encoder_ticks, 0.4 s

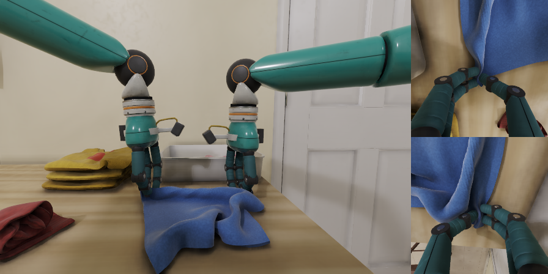R joints 107 47 -72 89 86 -88 52, 551 -75 797, 1 1 -100, 97 23 1, 3, tips 0 -11 143, 12 9 145, -12 10 145. L joints 126 58 -102 98 105 -66 61, 532 117 809, 0 -8 -100, -100 0 0, 0, tips 0 7 143, 12 -8 145, -12 -8 145. Torso joints 364. Base. Head 0 6. Camera 184 0 949, 99 0 -10, 0 -100 0
3261,2577,1228,3056,3031,1050,2641,3,0,-11,143,12,9,145,-12,10,145,3483,2709,886,3160,3248,1302,2746,0,0,7,143,12,-8,145,-12,-8,145,364,0,0,2048,2049,2114

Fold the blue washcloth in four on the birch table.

3262,2582,1229,3065,3029,1048,2650,0,0,2,138,12,-1,141,-12,-1,141,3489,2714,888,3167,3245,1301,2752,0,0,-4,138,12,1,141,-12,0,142,364,0,0,2048,2049,2114
